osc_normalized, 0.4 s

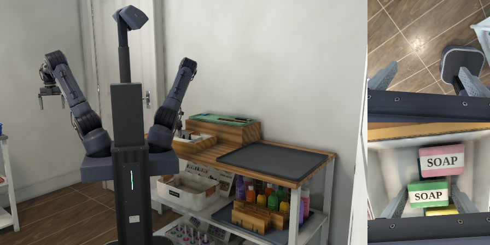R 420 -300 29, 9 -11 -99, -76 -65 0, 76. L 400 437 275, 0 0 -100, 0 -100 0, 110. Base. Camera -1534 2 552, 96 -18 -21, -19 -98 -2

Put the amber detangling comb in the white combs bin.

[0.002, -0.007, -0.004, 0.000, 0.000, 0.000, -0.38, 0.000, 0.000, 0.000, 0.000, 0.000, 0.000, -1.00, 0.000, 0.000, 0.000]
